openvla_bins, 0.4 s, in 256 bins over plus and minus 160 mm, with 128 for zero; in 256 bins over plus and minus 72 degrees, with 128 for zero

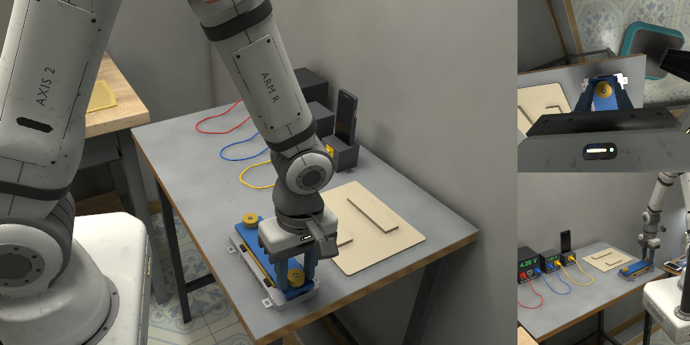R 60 167 701, 1 81 58, -91 25 -33, 39. Camera 598, -2 -81 -58

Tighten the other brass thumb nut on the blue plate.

128 128 128 126 61 79 90
